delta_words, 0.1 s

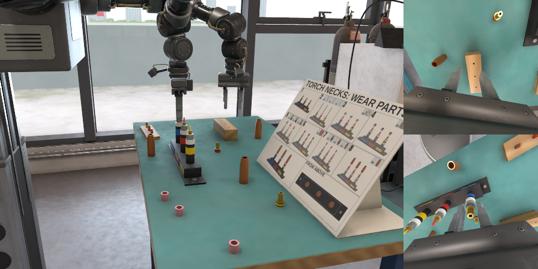R -72 275 1068, 1 100 0, -8 0 100, 28. L 119 282 1214, 1 100 0, -99 1 10, 42. Base. Camera 414, 0 31 95, 100 -1 0

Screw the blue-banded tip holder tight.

R left 1 ccw 8 L right 0 B500500500
